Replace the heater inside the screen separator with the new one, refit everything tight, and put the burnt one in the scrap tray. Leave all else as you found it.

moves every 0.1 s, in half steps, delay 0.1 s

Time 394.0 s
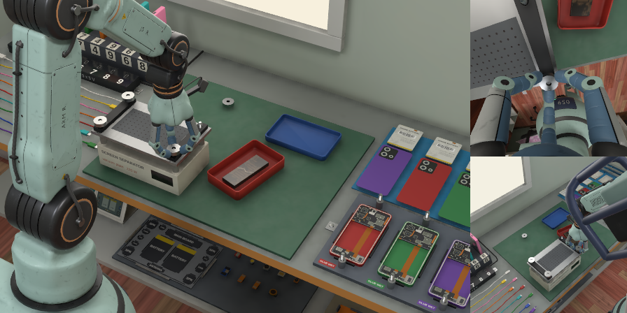C542 R462768561500600500504500400023t500481646i517509646m483511646e427647507

R499500498500570500500
R499500498500538500500
R497500499500512500500
Rm515490492
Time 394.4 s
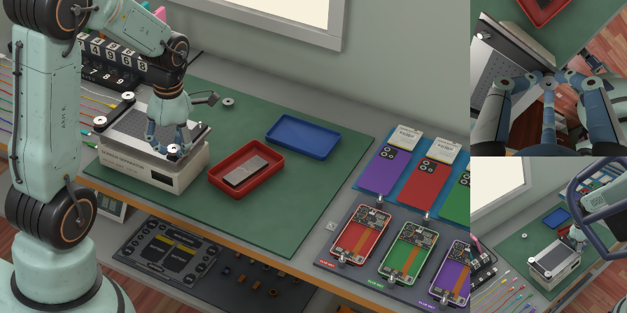C542 R462768561500600500462500407023t500481646i517509646m483511646e427647507

hold
Rt500509496i487496495m512492494
Rt500503498i496499498m504497498
R497498499500494500500t500499500i501501500m499500500
R499500498500470500500t500497500i503502500m497501500
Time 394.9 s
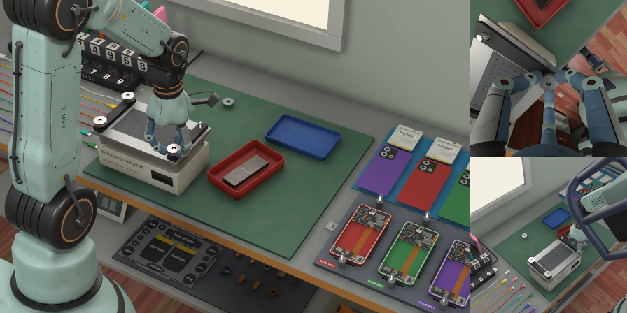C542 R462768561500600500463500407025t500480646i518510646m482511647e427647507

R500500500500442500500t500495500i504503500m496502500
R498500501499418498500t500494500i505503500m495503500
R500500500499400498500i503502500
R500500500500394500500t500498500m498501500
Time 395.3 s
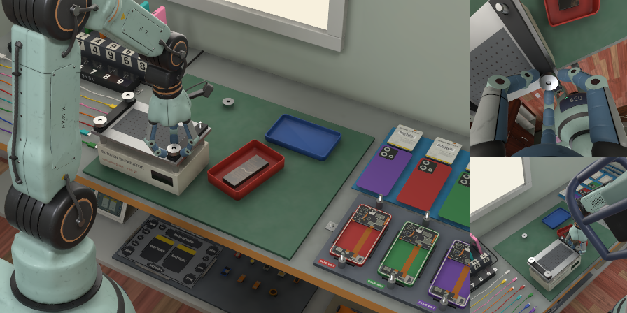C542 R462768561500600500521500402036t500474647i522513646m478513647e427647507

R500500500500392500500
R500500500499390498500
R500500500499390498500
R500500500498392501500
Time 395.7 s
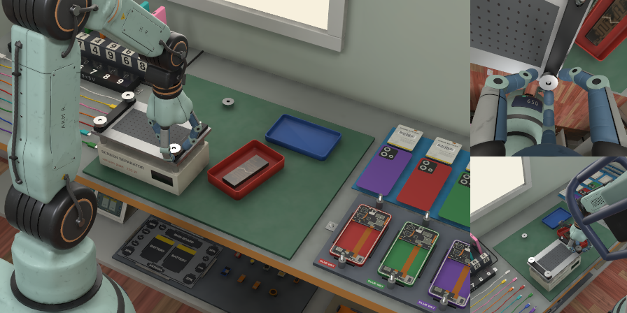C542 R462768561500600500586500450037t500473646i523513646m477514647e427647507

R500500500498392501500
R500500500500392500500
R500500500500392500500
R500500500499392498500
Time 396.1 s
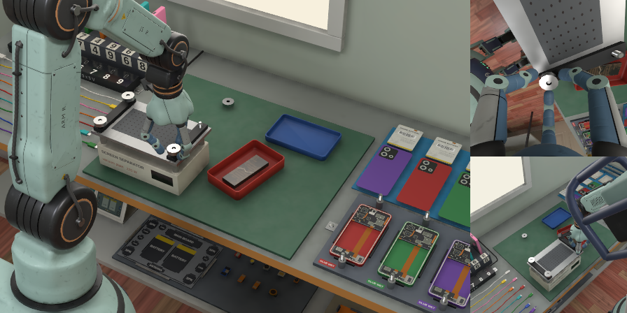C542 R462768561500600500595500530037t500473646i523513646m477514647e427647507

R500500500499392498500
R500500500500392500500
R500500500500390500500
R500500500500390500500
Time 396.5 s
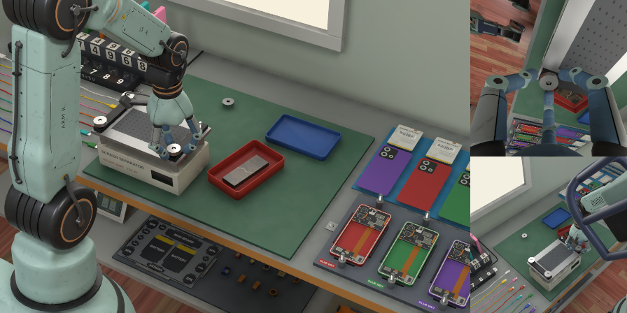C542 R462768561500600500543500590037t500473646i523513646m477514647e427647507

R500500500499392498500
R500500500499392498500
R500500500497390499500
R500500500498390501500
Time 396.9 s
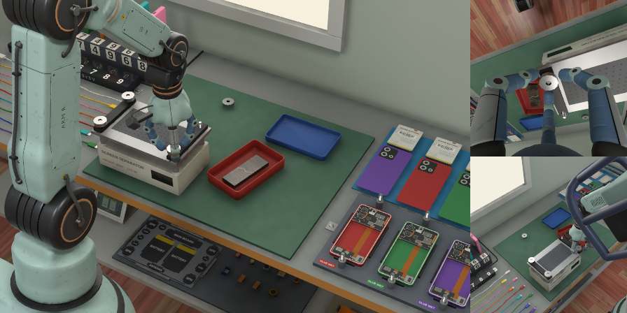C542 R462768561500600500463500593037t500473646i523513646m477514647e427647507

R500500500500390500500
R500500500500392500500
R500500500499390498500
R501500502499392498500
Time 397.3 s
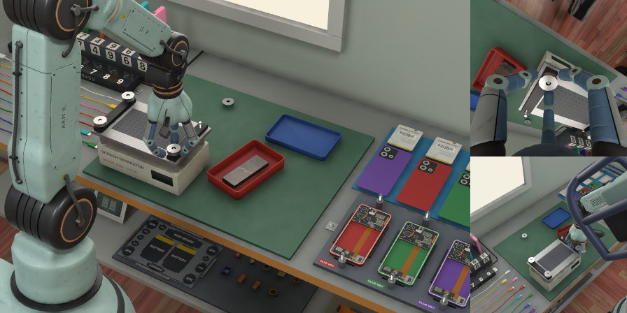C542 R462768561500600500406500535037t500473646i523513646m477514647e427647507

R500500500500394500500
R500500500500408500500
R500500500500430500500
R500500500500462500500
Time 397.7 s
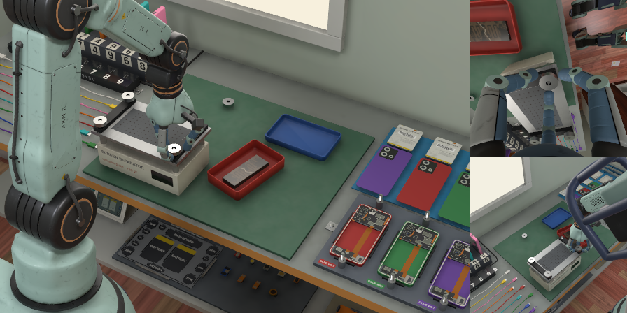C542 R462768561500600500405500468037t500473646i523513646m477514647e427647507

hold
hold
hold
Rt500505500i497498500m504497500
R500500500500504500500
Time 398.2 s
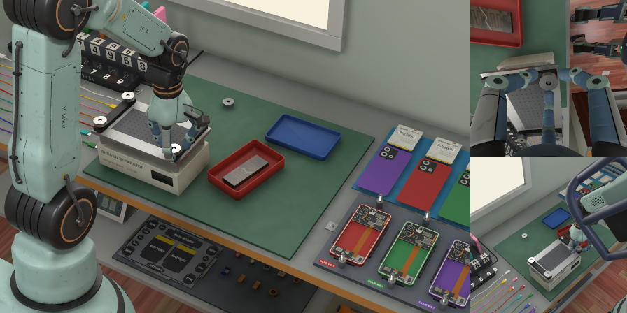C542 R462768561500600500407500463036t500474646i522513646m477513647e427647507

R500500500500506500500t500505500i497498500m504497500
R500500500500512500500t500505500i496498500m504497500
R500500500500528500500t500505500m504498500
R500500500500548500500t500499500i496498500m505498500
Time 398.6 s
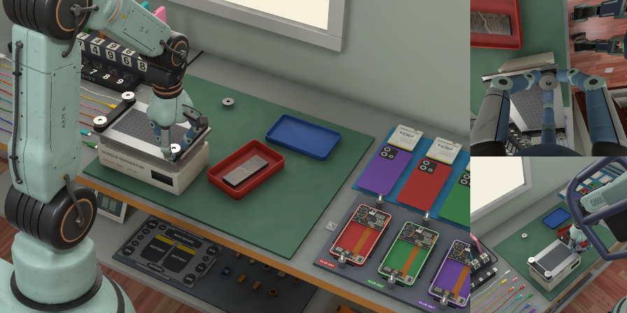C542 R462768561500600500403500474026t500480647i519511647m482511647e427647507

R500500500500576500500t500507497i491496496m509494495
R500500500500598500500t500521489i475486484m525484483
R502500499500606500500t500531480i465480471m535477469
R502498499501610502500t500534477i462478466m538475464
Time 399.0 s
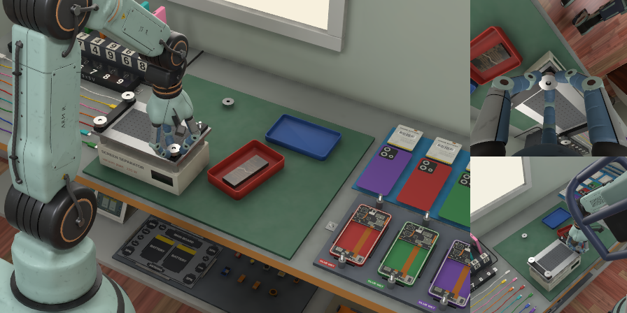C542 R462768561500600499409500540022t500481646i516510645m485512646e427647508

R500498500503610501500i463478467m536474465
R500498500500610500500
R500496500500608500500
R500496500500608500500m535473465
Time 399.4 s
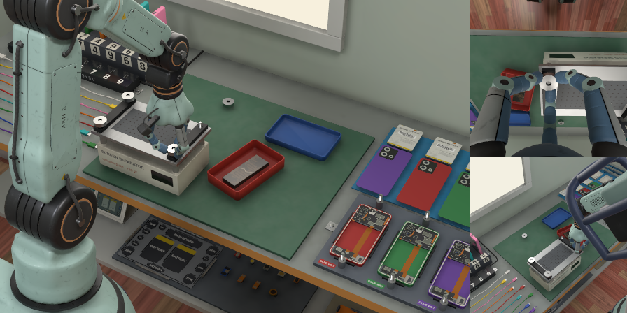C542 R462768561500600500468500595021t500482646i516510645m486512646e427647508

R500498500501610502500
R500498500501610502500
R500496500500608500500
R500496500502608499500m534472465
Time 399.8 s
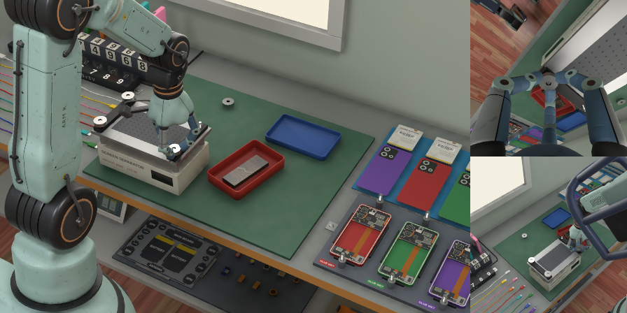C542 R462768561500600499549501587021t500482646i516510645m486512646e428647508

R500498500502608499500
R500496500501608502500
R500496500501610502500
R499498498502608499500
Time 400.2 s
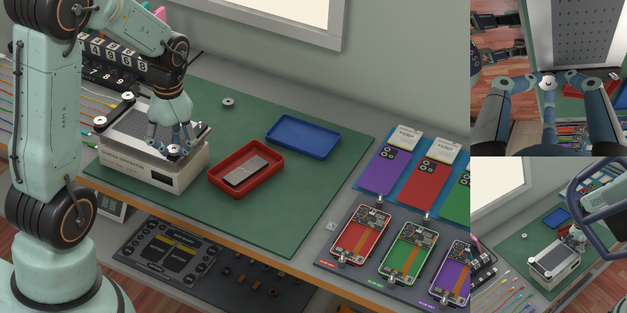C542 R462768561499600500597501523021t500481646i515510645m485511646e428647508

R499496498502608499500
R500496500501608502500
R500496500501598502500
R500496500500584500500
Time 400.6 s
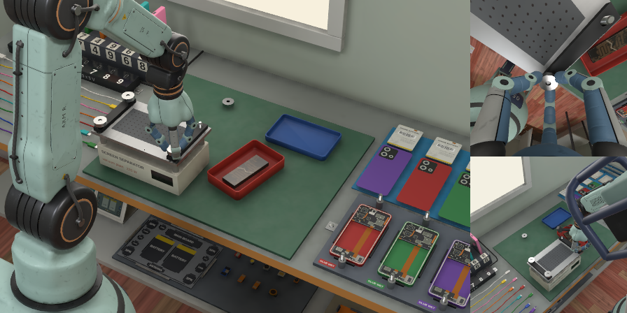C542 R462768561499600500585501448021t500481646i516509645m486512646e428647508

R500496500500570500500i464479468m533471465
R500496500500556500500
R500496500500532500500m531469466
R501496502
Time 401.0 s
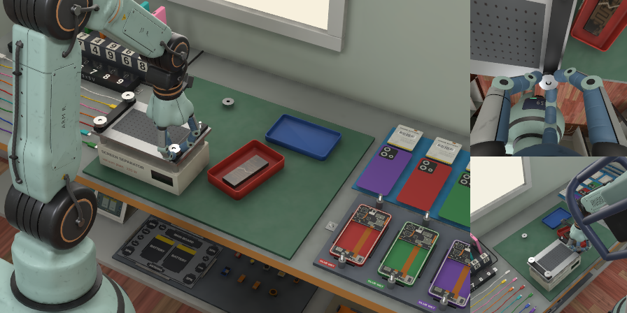C542 R462768561499600500558500419021t500481646i518507645m488513645e427647507

Ri461483469m530468467
hold
Rt500526484i469486478m527474474
Rt500510496i488494495m510491495
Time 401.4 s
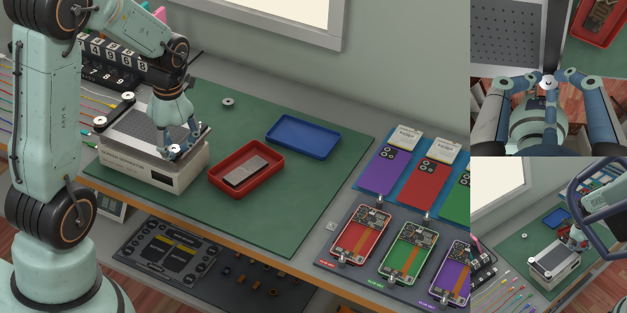C542 R462768561499600500558500418021t500481646i518507645m488513645e428647508

Rt500499500i501500500m499500500
Rt500497500i502501500m497501500
Rt500495500i504502500m496502500
Rt500493500i505505500m491501500
Rt500494500m490501500
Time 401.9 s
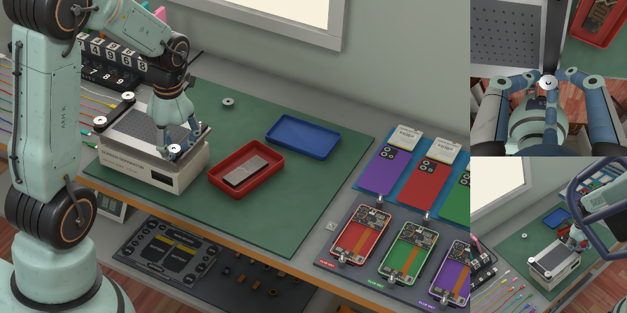C542 R462768561500600500557500418030t500476646i521508646m484515646e427647507

Rt500497500m492499500
R500498500i501502500m497499500
R500484500
R501468502500498500500i500501501
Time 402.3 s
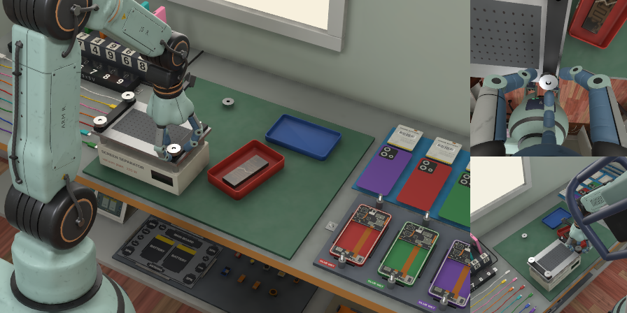C542 R462767561499600500557500418040t500472646i525513646m476515646e427647506

R505462518500490500500m500499501
R512466539499480498500
R524480564499468498500
R532492587500454500500
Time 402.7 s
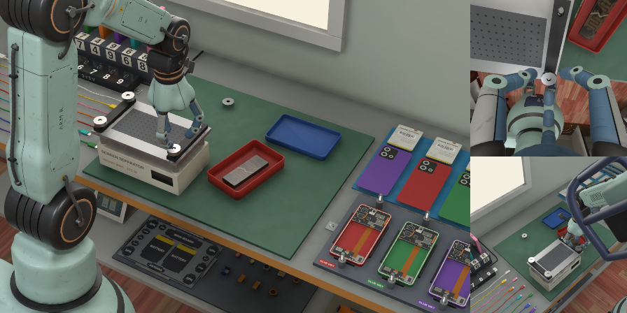C542 R464759567500600500566500425040t500472646i525514647m476514647e428648509

R536496603500440500500
R537496610500430500500
R538496611500422500500
R538500607502420499500
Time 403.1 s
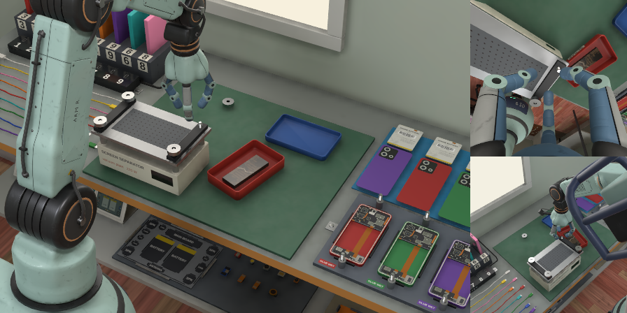C542 R472758590500600499593500464040t500472646i525514647m476514647e437655526

R538510607502420499500
R538522607502422499500
R534546595502434499500
R531566586502444499500
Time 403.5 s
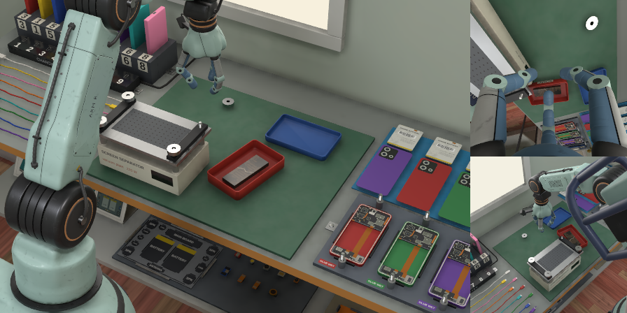C542 R480761614500600499597500522040t500472646i525514647m476514647e445669545

R526576577502460499500
R524580569502472499500
R524580564502484499500
R521574559502494499500
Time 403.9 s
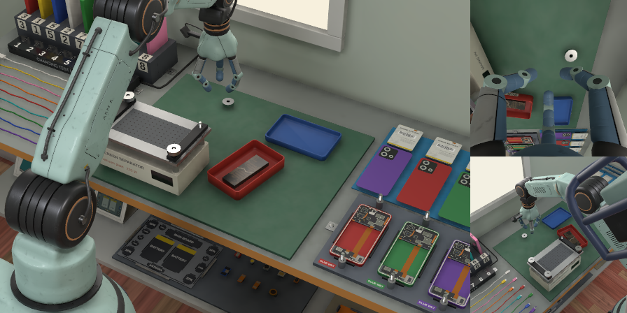C542 R486778630500600499587501549040t500472646i525514647m476514647e452688559

R516558546
R510536531
R506518515
hold
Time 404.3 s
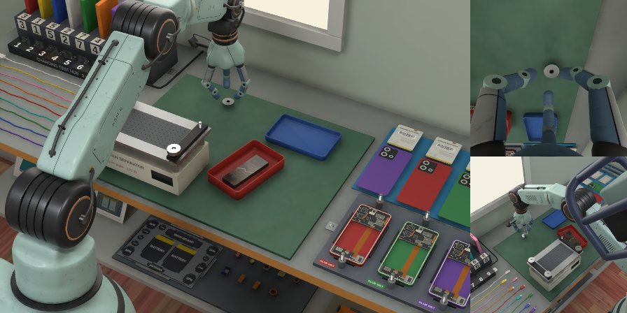C542 R489789639500600499586500550040t500472646i525514647m476514647e454699566

hold
hold
R500516500
R498534501
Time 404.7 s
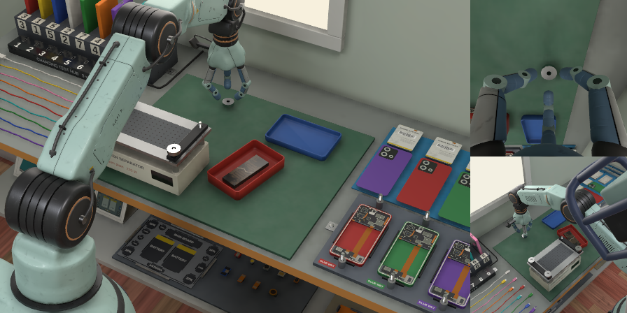C542 R490789639500600500587500550040t500472646i525514647m476514647e454700566

R498536501
R500530500
R500516500
R500506500
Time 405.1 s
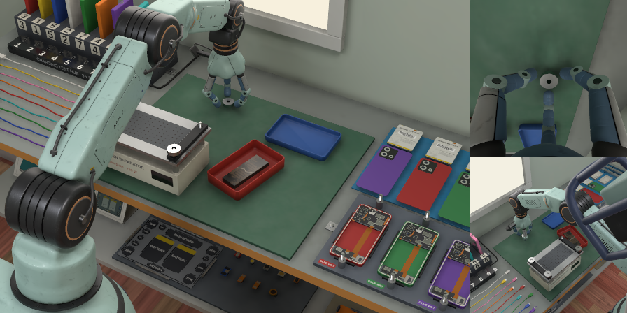C542 R489796639500600500587500550040t500472646i525514647m476514647e455703567

R500500500
hold
Rt500504501i494498500m505497500
hold
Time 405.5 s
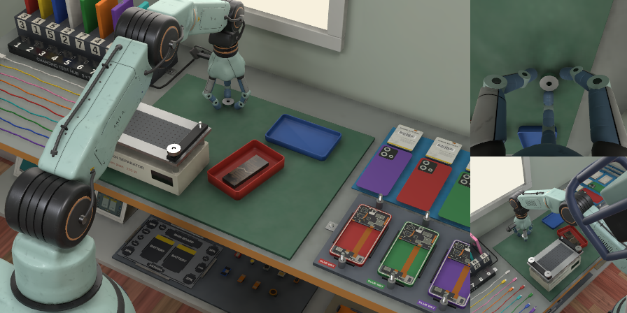C542 R489796639500600500587500550039t500473646i524513647m476513647e455703567

Rt500504500i494497499m505497499
Rt500506500i495497500m505497500
Rt500506500i495497500m505497500
Rt500505500
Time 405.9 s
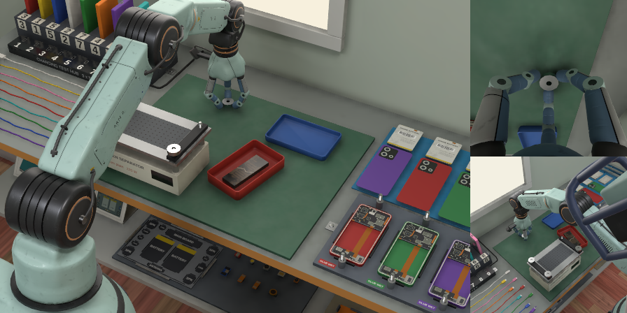C542 R489796639500600500587500550026t500479647i518511647m482510647e455703567

Rt500502499i497498499m503499499
Rt500505497i493496496m507496496
R500498500t500507496i490494494m510495494
R499484498
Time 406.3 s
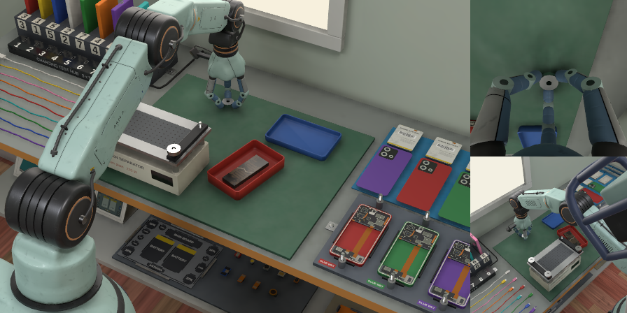C542 R489796639500600500587500550024t500480646i517510647m482510647e455702567

R499466494i491495496m509496496
R495446478
R488430461500498500500t500506498
R486426453500490500500
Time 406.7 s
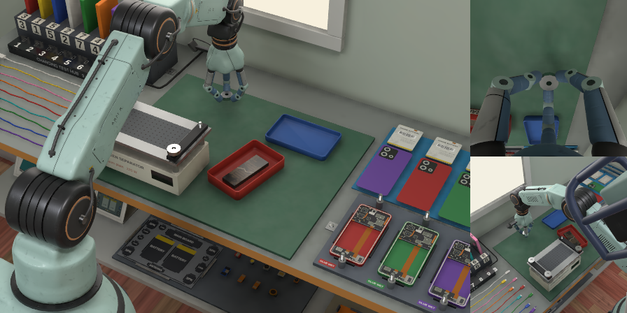C542 R488785635500600500586499551024t500480646i518510647m483510646e453692562

R486434453498476501500
R488440457498446501500
R489442458498416501500
R490446460497402499500
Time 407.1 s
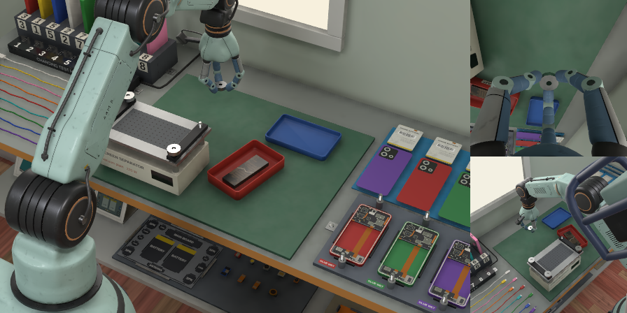C542 R485771625500600501560500580024t500480646i518510647m483510646e449678552

R490448460497398499500
R489448458498396501500
R487450455498392501500
R486458450499394498500
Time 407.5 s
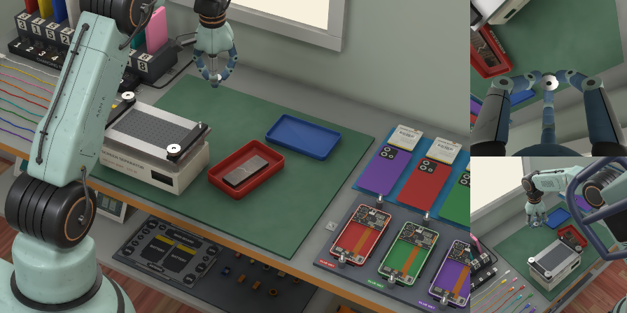C542 R482760615500600500485500599024t500480646i518510647m483510646e445668543

R484466445499392498500
R481478440497394499500
R482488437498394501500
R481498435498394501500
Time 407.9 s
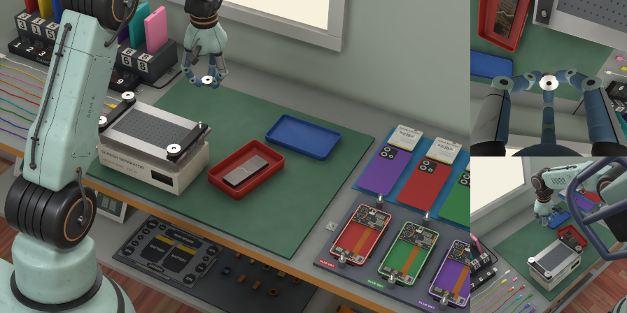C542 R478755602500600500418500557024t500480646i518510647m483510646e441659532

R482504434497392499500
R483504441499394498500
R484504450499394498500
R487502459497396499500
